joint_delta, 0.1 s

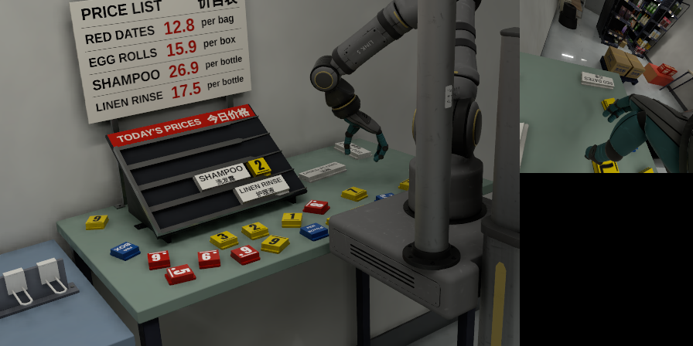R joints 60 33 69 121 125 -78 -5, 385 -80 84, 25 0 -97, -66 -73 -18, 54, tips 12 6 104, 18 72 105, 4 72 105. Torso joints 512. Base. Camera -725 858 574, 81 -48 -34, -53 -85 -7

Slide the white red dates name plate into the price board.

R583508459521345536279499t500500500i500500500m500500500 B500500500
